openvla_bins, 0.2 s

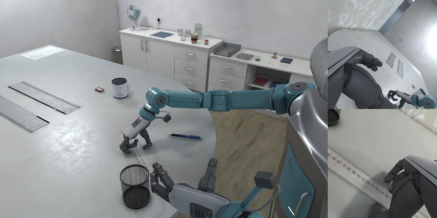R -101 165 984, 7 91 40, -91 22 -35, 30, tips 16 16 107, 16 78 107, 6 44 74. L 43 118 528, -4 -40 91, 99 -12 -1, 96, tips 15 12 123, 21 -106 124, 4 -106 125. Camera 642, -1 -86 -51

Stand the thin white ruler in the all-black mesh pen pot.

128 129 129 128 128 128 81 128 128 128 128 128 128 128 128 128 128 128 128 128 128 128 255 128 128 128 128 128 128 128 128 128
